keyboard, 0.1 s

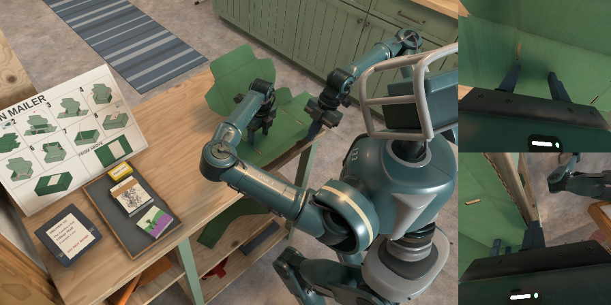R 256 866 774, -30 92 -25, 64 0 -77, 0. L 84 896 805, 0 100 1, 75 0 66, 57. Base. Camera 1761, -1 77 63, 100 2 0

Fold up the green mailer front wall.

R> a5 r5 w6 k1 j1 z5 L> x1
